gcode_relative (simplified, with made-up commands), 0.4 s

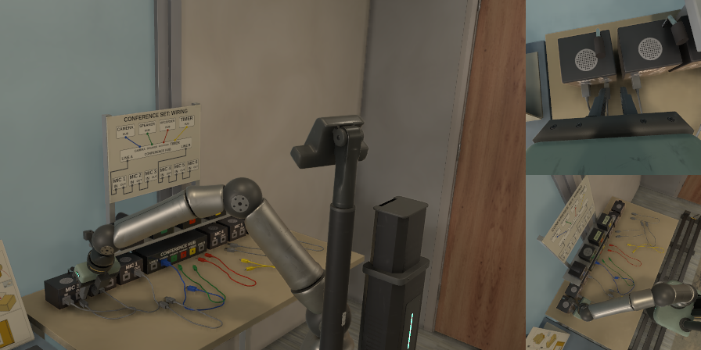R 607 332 38, 50 -4 -87, -8 -100 0, 25. Base. Camera -650 1101 806, 62 -73 -28, -76 -65 4

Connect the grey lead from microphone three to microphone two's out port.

G91 G1 X-2.3 Y11.6 Z4.9
